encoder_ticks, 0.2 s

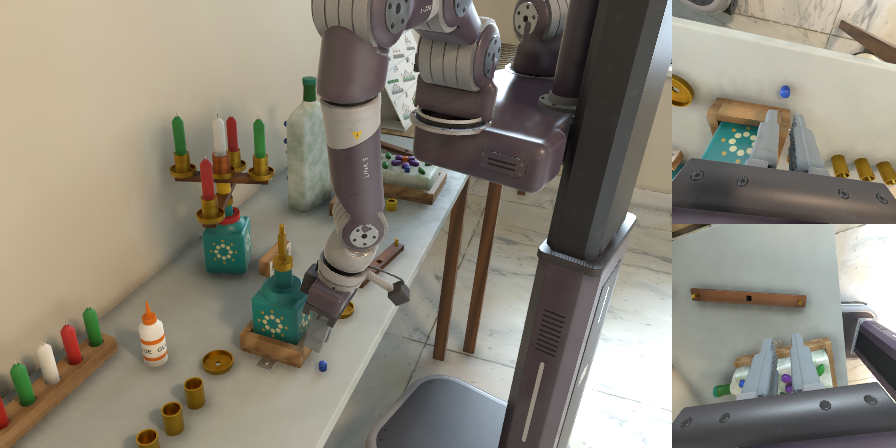R joints 26 27 29 105 1 18 -127, 373 -339 182, 1 0 -100, -98 -17 -1, 19. L joints 93 51 25 114 -48 -20 -32, 101 476 64, 25 7 -97, -25 97 1, 17. Torso joints 806. Base. Camera -341 1036 659, 52 -70 -49, -80 -60 2
2343,2359,2375,3242,2058,2258,606,19,3109,2630,2334,3346,1503,1819,1683,17,806,0,0,2048

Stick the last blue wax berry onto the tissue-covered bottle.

2343,2359,2375,3242,2058,2258,606,18,3114,2677,2361,3291,1534,1808,1644,17,806,0,0,2048
